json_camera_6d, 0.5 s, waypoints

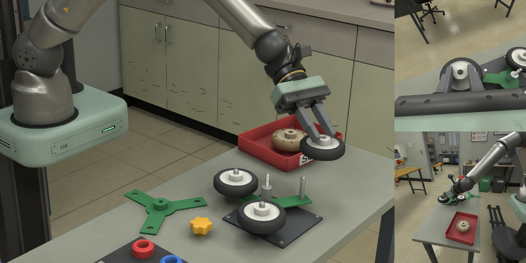R 247 4 1247, 39 82 -41, -88 20 -44, 27. Camera 662, 0 -91 -42
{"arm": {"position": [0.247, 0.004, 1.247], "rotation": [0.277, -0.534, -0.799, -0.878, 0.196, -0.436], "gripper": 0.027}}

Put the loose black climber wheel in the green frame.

{"arm": {"position": [0.204, 0.034, 1.201], "rotation": [0.220, -0.522, -0.824, -0.925, 0.156, -0.346], "gripper": 0.000}}
